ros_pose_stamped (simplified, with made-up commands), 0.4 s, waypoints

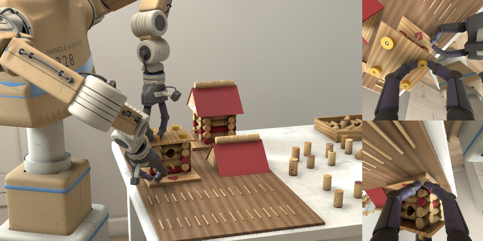R 292 36 36, 6 66 -75, -100 8 0, 4, tips 0 -11 146, 0 10 147. L 288 85 141, 0 0 -100, -40 -92 0, 17, tips 0 17 146, 0 -17 146. Base. Camera 706 -1444 658, -21 93 -29, 98 22 -1
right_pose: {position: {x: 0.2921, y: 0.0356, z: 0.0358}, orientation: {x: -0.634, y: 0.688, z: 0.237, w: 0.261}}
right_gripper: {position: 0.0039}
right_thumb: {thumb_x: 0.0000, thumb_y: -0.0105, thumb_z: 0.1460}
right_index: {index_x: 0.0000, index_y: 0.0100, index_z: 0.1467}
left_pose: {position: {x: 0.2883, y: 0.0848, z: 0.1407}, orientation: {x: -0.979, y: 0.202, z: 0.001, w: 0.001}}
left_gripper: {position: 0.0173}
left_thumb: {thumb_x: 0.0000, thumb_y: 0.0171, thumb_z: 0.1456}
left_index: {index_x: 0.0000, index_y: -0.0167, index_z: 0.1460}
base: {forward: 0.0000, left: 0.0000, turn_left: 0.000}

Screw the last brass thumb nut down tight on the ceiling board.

right_pose: {position: {x: 0.2912, y: 0.0342, z: 0.0302}, orientation: {x: -0.635, y: 0.690, z: 0.235, w: 0.256}}
right_gripper: {position: 0.0082}
right_thumb: {thumb_x: 0.0000, thumb_y: -0.0136, thumb_z: 0.1480}
right_index: {index_x: 0.0000, index_y: 0.0112, index_z: 0.1474}
left_pose: {position: {x: 0.2883, y: 0.0845, z: 0.1408}, orientation: {x: -0.795, y: 0.606, z: 0.000, w: 0.001}}
left_gripper: {position: 0.0026}
left_thumb: {thumb_x: 0.0000, thumb_y: 0.0054, thumb_z: 0.1411}
left_index: {index_x: 0.0000, index_y: 0.0014, index_z: 0.1385}
base: {forward: 0.0000, left: -0.0001, turn_left: -0.001}
